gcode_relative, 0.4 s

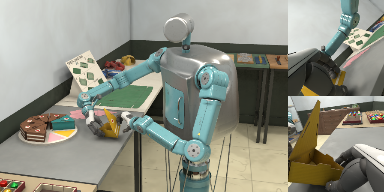R 451 -174 831, -59 44 -68, 63 77 -5, 25, tips 12 24 125, 21 68 126, 3 59 127. L 365 -128 866, 17 -63 -76, -20 73 -65, 31, tips 15 -22 125, 21 -71 125, 5 -64 122. Base. Camera 924 1499 1598, -37 -88 -31, -92 39 0

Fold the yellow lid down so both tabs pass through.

T1 G91 G1 X0.0 Y0.0 Z0.0 A0.0 B0.0 C0.0 S10.5
T2 G91 G1 X0.5 Y-0.9 Z0.0 A0.0 B0.0 C0.0 S39.0
T2 M100 (middle) -1.3 -5.7 1.0
